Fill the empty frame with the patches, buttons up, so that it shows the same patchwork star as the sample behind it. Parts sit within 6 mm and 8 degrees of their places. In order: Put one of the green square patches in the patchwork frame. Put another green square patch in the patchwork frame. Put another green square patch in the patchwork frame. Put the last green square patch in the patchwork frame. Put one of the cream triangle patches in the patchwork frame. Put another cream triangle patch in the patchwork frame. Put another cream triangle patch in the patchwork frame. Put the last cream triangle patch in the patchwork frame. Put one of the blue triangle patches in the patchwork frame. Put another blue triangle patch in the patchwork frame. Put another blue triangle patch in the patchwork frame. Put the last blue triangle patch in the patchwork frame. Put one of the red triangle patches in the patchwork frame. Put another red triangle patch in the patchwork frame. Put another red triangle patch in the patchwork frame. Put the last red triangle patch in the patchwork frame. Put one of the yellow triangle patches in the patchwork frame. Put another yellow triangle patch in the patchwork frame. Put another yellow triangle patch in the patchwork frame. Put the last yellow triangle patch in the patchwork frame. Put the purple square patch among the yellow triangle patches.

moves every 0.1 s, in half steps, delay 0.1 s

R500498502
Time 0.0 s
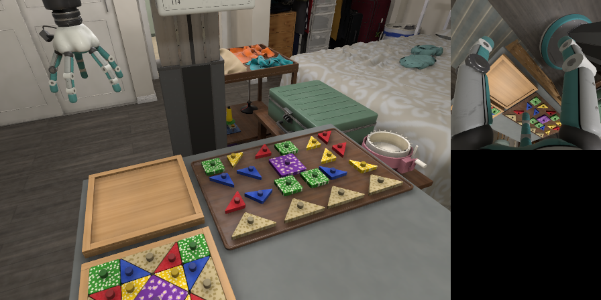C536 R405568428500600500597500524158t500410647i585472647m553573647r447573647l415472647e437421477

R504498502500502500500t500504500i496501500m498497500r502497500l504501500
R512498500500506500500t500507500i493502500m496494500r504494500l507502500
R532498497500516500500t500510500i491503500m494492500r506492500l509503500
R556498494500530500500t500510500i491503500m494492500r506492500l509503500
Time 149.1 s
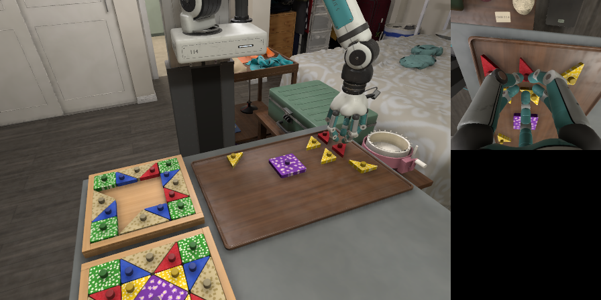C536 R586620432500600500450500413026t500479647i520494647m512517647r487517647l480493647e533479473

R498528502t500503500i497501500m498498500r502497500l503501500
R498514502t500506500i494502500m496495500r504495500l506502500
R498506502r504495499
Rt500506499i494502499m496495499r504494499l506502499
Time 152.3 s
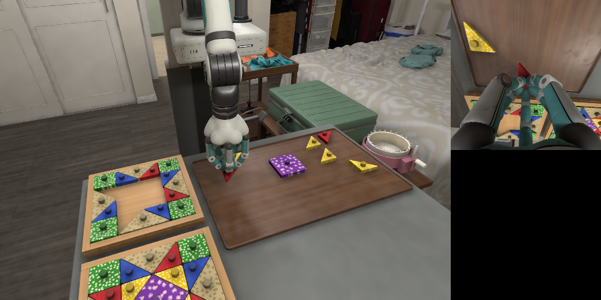C536 R490612387501600500450500413010t500487646i512496646m507510647r492510646l488496646e483470452

R378498444
R376500446
R376498446i493502496m496493496l506503496
R378500446
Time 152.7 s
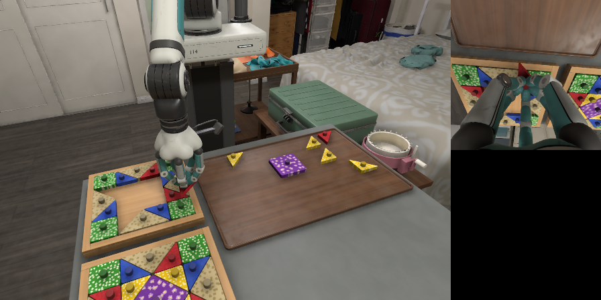C536 R463612375500600500450500413010t500487646i512496646m507510647r492510646l488496646e469477446

R380504448
R390508452
R407510459
R435512472
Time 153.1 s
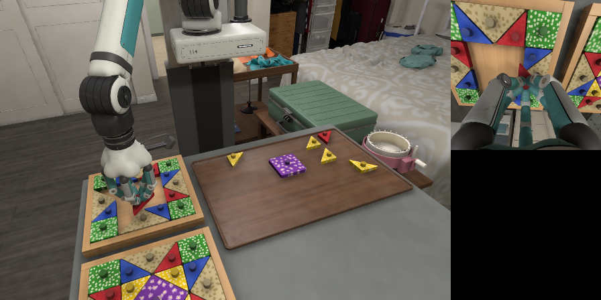C536 R441613365500600500450501413009t500487646i512496647m507510647r492510646l488496646e460485442

R465510485
R486504496
hold
hold
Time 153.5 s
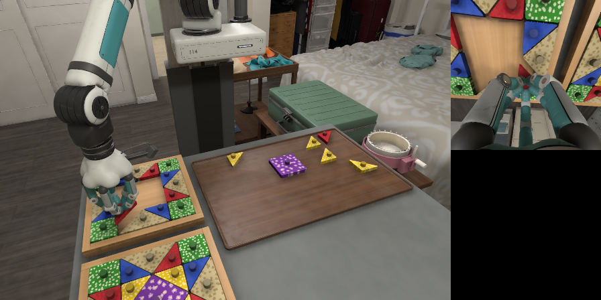C536 R434615361500600500450500413009t500487646i512496647m507510647r492510646l488496646e455491440

hold
hold
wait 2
R504498502
hold
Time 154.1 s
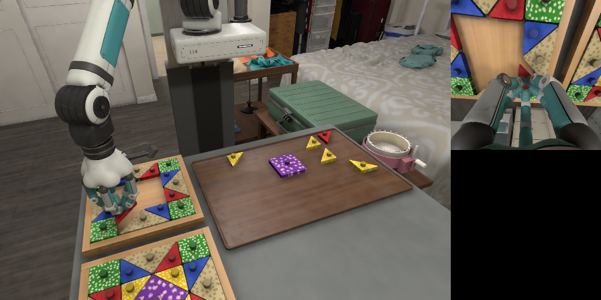C536 R434615361500600500450500413009t500487646i512496647m507510647r492510646l488496646e455491440

Rr504494497l507502497
hold
hold
R500506500
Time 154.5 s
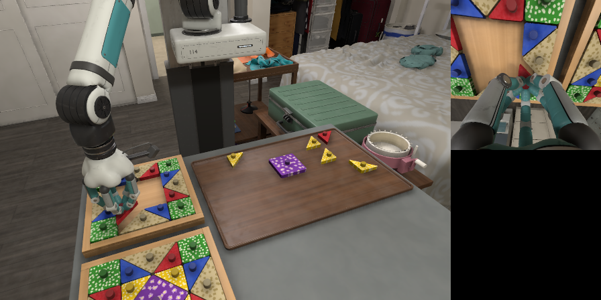C536 R434615361500600500450500413009t500487646i512496647m507510647r492510647l488496647e455491440

R500516500
R500522502
R500524502
R500518498
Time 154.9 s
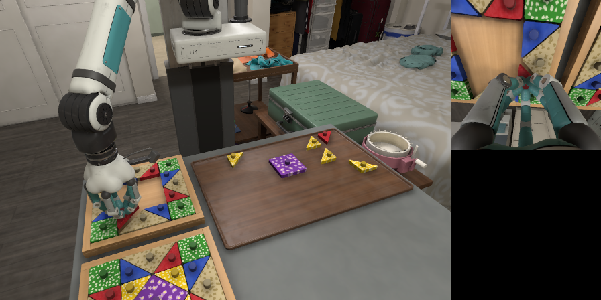C536 R434620361500600500450500413009t500487646i512496647m507510647r492510647l488496647e455494439

R500512494t500504498i494501497m497495497r503496497l505502497
R500508494t500501499i498501499m499498499r501499499l502501499
Rt500499500i501500500m500501500r500501500l499500500
R500500502
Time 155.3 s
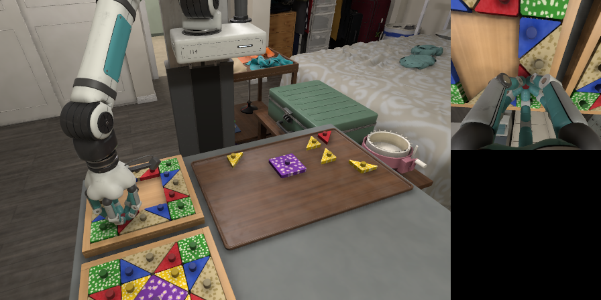C536 R434623360500600500450500413010t500487646i512496647m508511647r492510647l487496647e455496438

Rt500499500i501500500m501501500r500501500l499500500
Rr499501500
Rt500497500i503499500m502502500r498502500l497499500
hold
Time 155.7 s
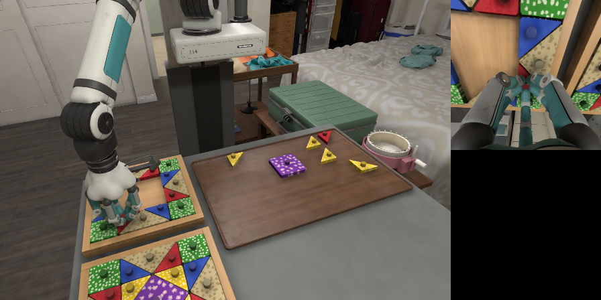C536 R434623360500600500450500413013t500485646i514495647m509512647r491512647l486495647e455497438

Rm502502500r498502500
Ri502499500r499502500
R502488502
R502478502
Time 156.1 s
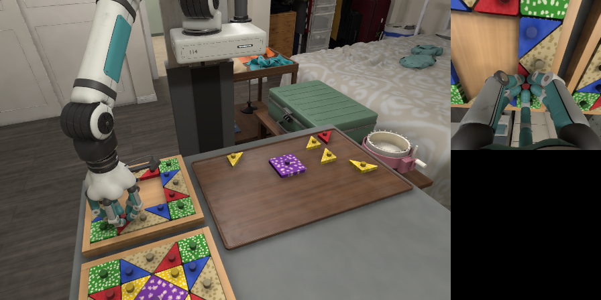C536 R434622360500600500450500413019t500483646i517494647m511514647r489514647l483495647e455496438

R504466502t500499500
R508460506t500498500i501500500m501501500r500501500l499500500
R527464519t500496500i503499500m502503500r498503500l497499500
R549472532
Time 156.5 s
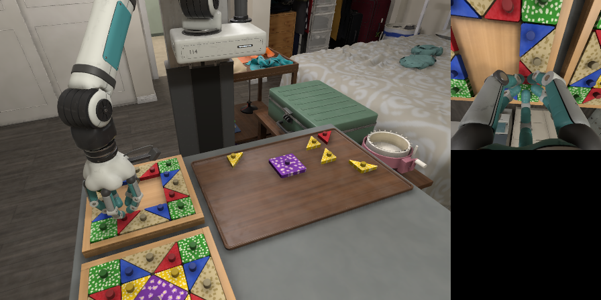C536 R437615362500600500450500413022t500481646i518494647m511515647r489515647l482494647e457490440

R576484549t500498500
R596494559i501500500
R604498566
R606498568
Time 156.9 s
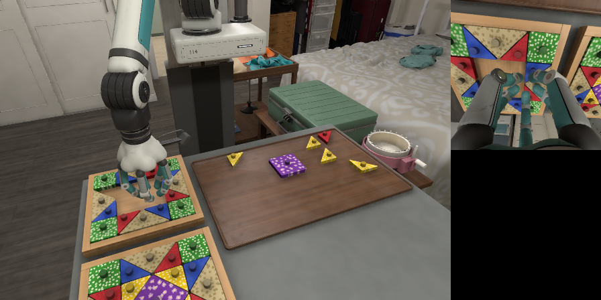C536 R456613373500600500450499413026t500479646i520493647m513517647r487517647l480494647e466478446

R608498568
R608498568
R606498568
R606498568
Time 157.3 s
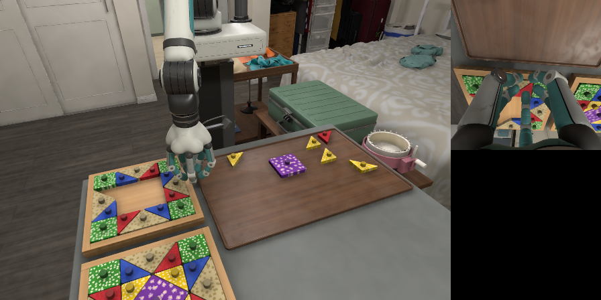C536 R480613388499600499450499413026t500479646i520494647m513517647r487517647l480494647e478470452

R606498568
R606498568
R606498568
R606500568
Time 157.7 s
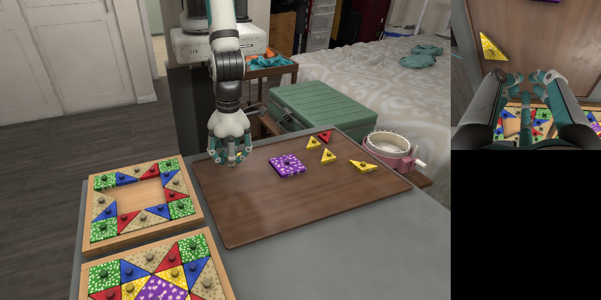C536 R504613403499600500450499413026t500479646i520494647m513517647r487517647l480494647e491465458

R606498568
R606498568
R606498568
R606498566
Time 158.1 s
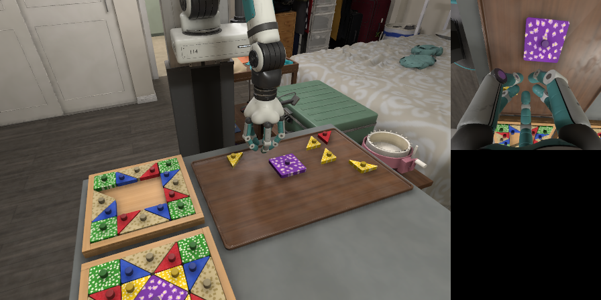C536 R525613416499600500450499413026t500479646i520494647m513517647r487517647l480494647e500463463

R606498566
R606498568
R606500568
R606500566
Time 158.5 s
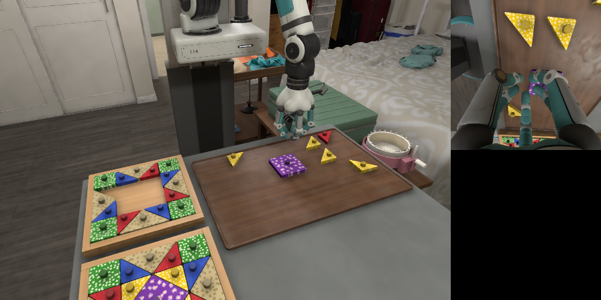C536 R552613433499600499450499413026t500479646i520494647m513517647r487517647l480494647e516463473

R604498566
R600498566
R586498555
R569498542
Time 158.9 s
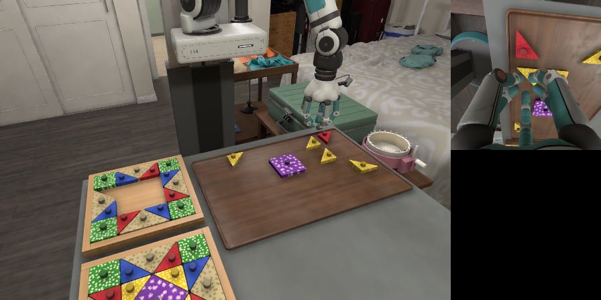C536 R573613447499600499450499413026t500479646i520494647m513517647r487517647l480494647e527466481

R543500528
R519500515
R506498506
hold
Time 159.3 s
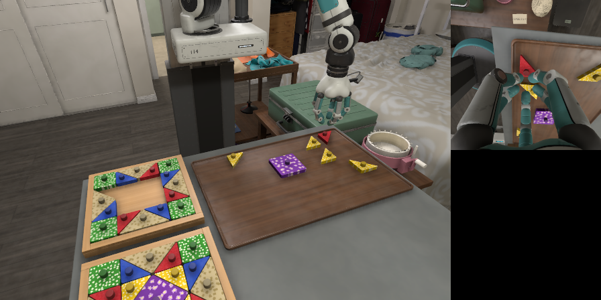C536 R580613450500600500450500413026t500479646i520494647m513517647r487517647l480494647e530468483

hold
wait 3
R494498500
hold
hold
